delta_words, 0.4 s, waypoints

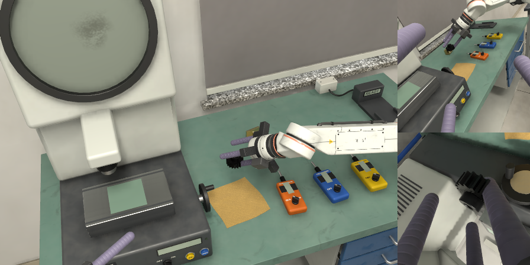R 38 843 853, -69 58 44, 49 82 -31, 58. L -151 669 395, 61 12 79, 79 6 -61, 116. Camera 1048, -5 66 75, 100 7 0

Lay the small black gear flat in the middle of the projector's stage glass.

R left 123 up 31 near 90 ccw 18 close 40 L right 0 tipaway 0
